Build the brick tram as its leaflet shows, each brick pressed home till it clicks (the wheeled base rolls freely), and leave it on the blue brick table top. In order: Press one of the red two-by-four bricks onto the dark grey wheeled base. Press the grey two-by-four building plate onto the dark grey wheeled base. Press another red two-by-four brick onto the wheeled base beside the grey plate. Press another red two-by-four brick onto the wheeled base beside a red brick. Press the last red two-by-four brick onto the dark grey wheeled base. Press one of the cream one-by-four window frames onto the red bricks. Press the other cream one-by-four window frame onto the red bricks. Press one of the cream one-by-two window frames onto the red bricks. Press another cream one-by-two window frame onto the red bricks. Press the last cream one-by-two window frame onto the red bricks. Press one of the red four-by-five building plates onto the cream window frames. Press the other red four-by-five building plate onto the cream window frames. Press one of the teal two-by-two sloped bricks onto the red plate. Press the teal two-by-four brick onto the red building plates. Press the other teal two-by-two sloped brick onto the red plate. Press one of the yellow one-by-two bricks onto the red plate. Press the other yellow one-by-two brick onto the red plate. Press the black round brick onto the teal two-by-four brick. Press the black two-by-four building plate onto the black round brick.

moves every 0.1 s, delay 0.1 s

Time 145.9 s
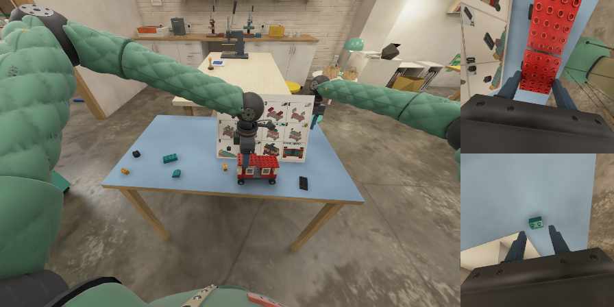C544 R605622427495597476598500479046e655554323 L515609356500600500501500400063e396513358 E506543

L501504498
L500504499
L499503499e504505503
R499498499 L498502499e504503502
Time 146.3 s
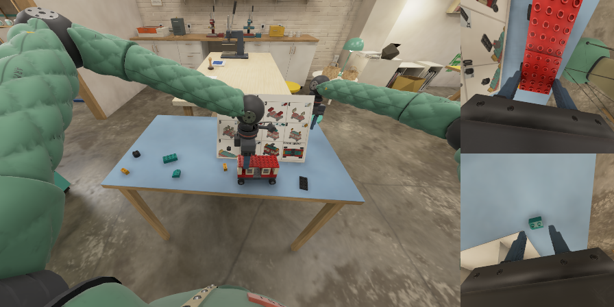C544 R605622427494597476598500479046e655554323 L516611355501600500501500400063e397514359 E506543

hold
hold
hold
hold
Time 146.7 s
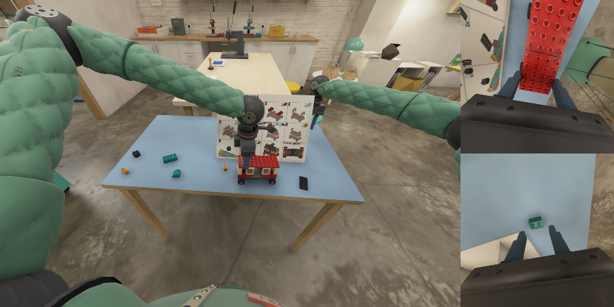C544 R605622427494597476598500479046e655554323 L516612355500600500501500400063e397513359 E506543

hold
L499507499
L499513499
L499514499
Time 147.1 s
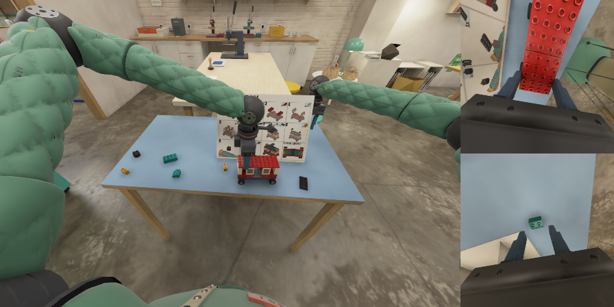C544 R605622427495597476598500479046e655554323 L516612356500600500501500400063e397513359 E506543

L498513499
hold
hold
hold
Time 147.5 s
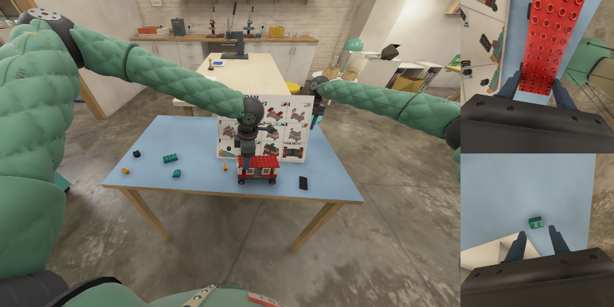C544 R605622428495597476598500479046e655554324 L516613356501600500501500400063e397514360 E506543

hold
hold
hold
hold
